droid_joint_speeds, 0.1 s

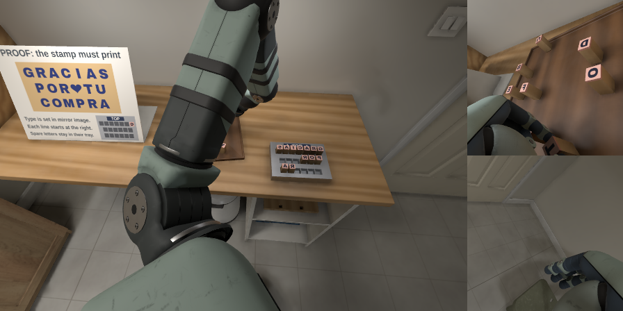R joints 170 65 38 136 82 1 -11, 398 -339 203, 0 0 -100, 94 -35 0, 81, tips 13 -10 103, 18 89 104, 3 90 105, -11 90 102. L joints 136 22 -20 111 40 -15 75, 339 524 41, 1 0 -100, 45 -90 0, 5, tips 12 -25 104, 13 -50 105, 5 -37 60, -8 -33 53. Torso joints 717. Base. Head 58 54. Camera 92 62 580, 31 49 -81, 85 -53 0

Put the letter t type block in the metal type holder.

[0.01, 0.01, 0.00, 0.00, 0.01, 0.00, 0.00, 0.00, 0.000, 0.000, 0.000, 0.000, 0.000, 0.000, 0.000, 0.000, 0.000, 0.000, 0.000, 0.000, 0.27, -0.09, -0.09, 0.07, 0.05, -0.15, -0.12, 1.00, 0.000, 0.000, 0.000, 0.000, 0.000, 0.000, 0.000, 0.000, 0.000, 0.000, 0.000, 0.000, 0.000, 0.000, 0.000, 0.00, 0.00, 0.00]
